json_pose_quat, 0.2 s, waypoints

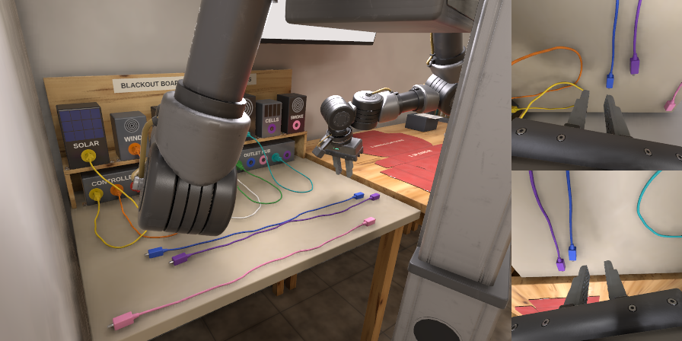R 218 -325 79, -4 -40 -91, 100 -7 -1, 25. L 413 182 89, 25 31 -92, -77 64 1, 25. Base. Camera -109 540 437, 56 -73 -38, -79 -61 2
{"right": {"position": [0.218, -0.325, 0.079], "rotation": [0.136, 0.716, 0.667, -0.156], "gripper": 0.025}, "left": {"position": [0.413, 0.182, 0.089], "rotation": [0.180, -0.415, 0.887, 0.088], "gripper": 0.025}, "base": [0.000, 0.000, 0.000]}

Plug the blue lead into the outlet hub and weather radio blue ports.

{"right": {"position": [0.190, -0.329, 0.069], "rotation": [0.123, 0.769, 0.605, -0.167]}, "left": {"position": [0.407, 0.202, 0.075], "rotation": [0.209, -0.469, 0.849, 0.123]}}
